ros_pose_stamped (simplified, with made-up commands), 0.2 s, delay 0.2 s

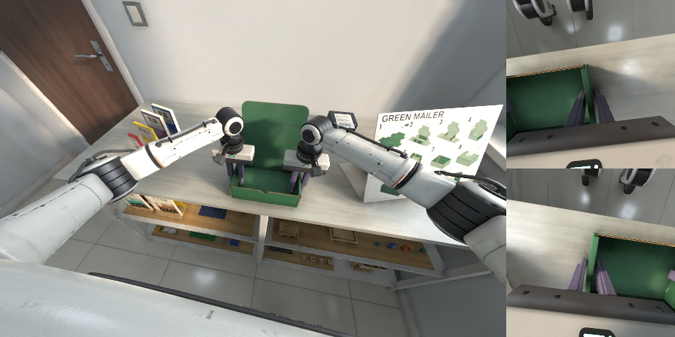R 525 -72 797, 0 0 -100, -2 100 0, 22. L 520 151 797, 0 0 -100, -2 100 0, 22. Base. Head 11 49. Camera 147 15 1314, 64 13 -75, 19 -98 0
right_pose: {position: {x: 0.5246, y: -0.0725, z: 0.7967}, orientation: {x: -0.011, y: 1.000, z: 0.001, w: 0.002}}
right_gripper: {position: 0.0221}
left_pose: {position: {x: 0.5195, y: 0.1508, z: 0.7966}, orientation: {x: -0.011, y: 1.000, z: -0.002, w: 0.001}}
left_gripper: {position: 0.0220}
base: {forward: 0.0000, left: 0.0000, turn_left: 0.000}
head: {pan: 0.193, tilt: 0.855}

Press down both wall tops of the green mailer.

right_pose: {position: {x: 0.5243, y: -0.0733, z: 0.8712}, orientation: {x: -0.010, y: 1.000, z: 0.001, w: 0.000}}
left_pose: {position: {x: 0.5197, y: 0.1522, z: 0.8717}, orientation: {x: -0.011, y: 1.000, z: -0.001, w: -0.001}}
